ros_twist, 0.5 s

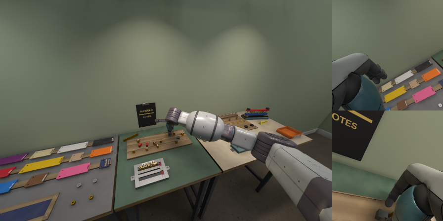R 818 -295 48, 4 -1 -100, 90 -43 4, 12, tips 21 35 153, 23 81 155, 8 54 93. L 560 378 478, 0 0 -100, -100 0 0, 119, tips 22 14 152, 30 -130 154, 6 -130 154. Camera 210 -32 597, 82 -31 -48, -35 -94 0

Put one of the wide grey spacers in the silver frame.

right_twist: {linear: {x: 0.000, y: -0.001, z: -0.023}, angular: {x: 0.00, y: 0.00, z: 0.00}}
right_gripper: {position: 0.013}
right_thumb: {thumb_x: 0.000, thumb_y: 0.000, thumb_z: 0.000}
right_index: {index_x: 0.000, index_y: 0.000, index_z: 0.000}
right_middle: {middle_x: 0.000, middle_y: 0.000, middle_z: 0.000}
left_twist: {linear: {x: 0.000, y: 0.000, z: 0.000}, angular: {x: 0.00, y: 0.00, z: 0.00}}
left_gripper: {position: 0.119}
left_thumb: {thumb_x: 0.000, thumb_y: 0.000, thumb_z: 0.000}
left_index: {index_x: 0.000, index_y: 0.000, index_z: 0.000}
left_middle: {middle_x: 0.000, middle_y: 0.000, middle_z: 0.000}
